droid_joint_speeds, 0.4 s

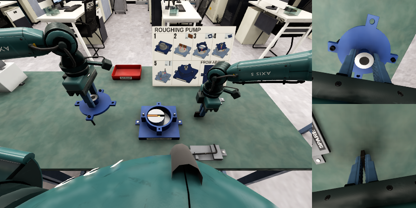R joints 103 25 -126 91 -78 60 -40, 484 -132 33, 0 0 -100, -99 -17 0, 7. L joints 116 67 -115 121 -82 85 -30, 376 289 151, -2 0 -100, -99 -16 2, 34. Torso joints 422. Base. Head 10 49. Camera 107 14 487, 65 11 -75, 17 -99 0

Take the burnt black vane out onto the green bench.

[-0.01, -0.01, 0.00, -0.01, 0.00, 0.00, 0.00, 0.80, 0.00, 0.00, 0.00, 0.00, 0.00, 0.00, 0.00, 1.00, 0.000, 0.000, 0.000, 0.000, 0.00, 0.00]
